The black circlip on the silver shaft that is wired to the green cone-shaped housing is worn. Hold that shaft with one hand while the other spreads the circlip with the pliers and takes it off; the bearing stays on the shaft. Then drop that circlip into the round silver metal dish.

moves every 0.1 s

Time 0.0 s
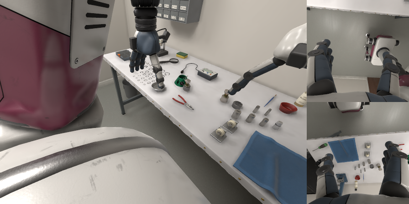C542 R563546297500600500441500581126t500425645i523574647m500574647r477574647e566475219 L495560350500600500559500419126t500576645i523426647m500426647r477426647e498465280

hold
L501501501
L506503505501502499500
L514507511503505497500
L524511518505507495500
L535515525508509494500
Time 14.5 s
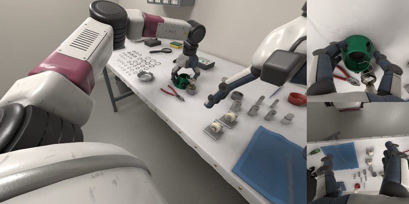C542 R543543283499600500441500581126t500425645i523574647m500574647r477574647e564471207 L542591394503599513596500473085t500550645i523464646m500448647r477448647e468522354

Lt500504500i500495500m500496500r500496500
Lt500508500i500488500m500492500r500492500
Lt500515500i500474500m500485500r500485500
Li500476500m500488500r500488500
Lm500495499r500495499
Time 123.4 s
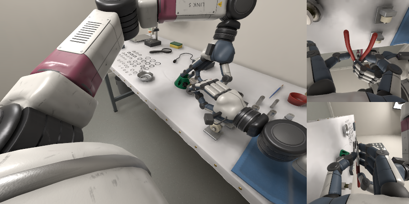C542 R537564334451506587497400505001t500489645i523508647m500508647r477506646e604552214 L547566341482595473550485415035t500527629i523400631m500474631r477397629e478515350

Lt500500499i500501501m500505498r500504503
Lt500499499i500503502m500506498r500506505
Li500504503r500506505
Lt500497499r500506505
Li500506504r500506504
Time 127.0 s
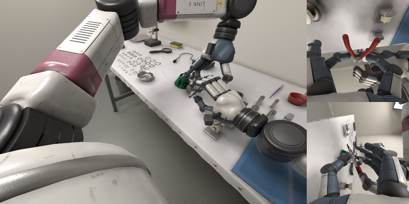C542 R537565334451506587497400505034t500473645i523525647m500525647r477525647e604553214 L547565341482595473550485415033t500527629i523410638m500477631r477407637e478515350

R501500499 L500495500
R502500496 L500495500
R504500493 L501495500
R507499489 L500496500
R509498485 L500497500
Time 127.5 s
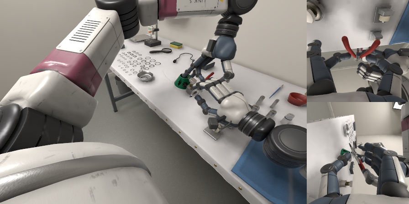C542 R540565330451506587497400505034t500473645i523525647m500525647r477525647e606553211 L547563341482595473550485415033t500527629i523410638m500477631r477407637e478514349

R510495482
R511491480 Lm500504498
R512485479 Lt500497500i500501501m500506498
R513481477500500500500 Li500503502r500499499
R514480475500502500500 L498500502501497500500t500497499
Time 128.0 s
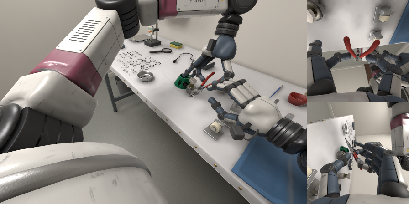C542 R546558318451506587497400505034t500473645i523525647m500525647r477525647e611547199 L547563341483595473550485415031t500527629i523411640m500478631r477408638e478514349

R516481474500503500500 L496500503502492501500t500496499i500503502r500499499
R517484472500505500500 L494499505503487501500
R519488470500508500500t500497500i500504500m500504500r500504500 L493500507504484501500
R520492470500509500500t500488500i500512500m500512500r500512500 L492500508504483501500
R520495470500510500500t500480500i500520500m500520500r500520500 L492499508504483501500
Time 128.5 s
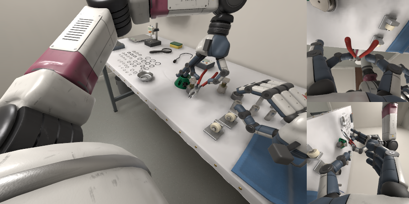C542 R556551303463506593497400506047t500467645i523531647m500532647r477532647e614535181 L543563344488596475571491430030t500526629i523414641m500478631r477410639e473513350

R520496469500511500500t500475500i500524500m500524500r500524500 L492499508503482501500
R520495469500511500500e499488464 L491499508503482501500
R520496470500511500500i500510499m500510499 L491500508504483501500
R520497471500510500500 L493500508504483502500
R516496476500508500500 L492499508504482502500
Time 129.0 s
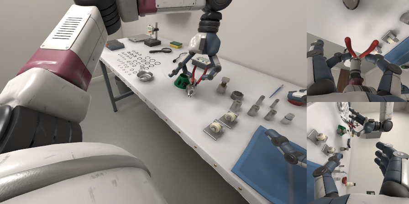C542 R567548286482506598499400506089t500446645i523552647m500553647r477553647e613529161 L539562349493597478590497457030t500526629i523414641m500478631r477410639e465512351

R511497483500506500500 L491499508504483501500
R506499492500504500500 L492500508504483501500
L493501508504483501500
R500500500 L492500508504482501500
L491500508504482501500
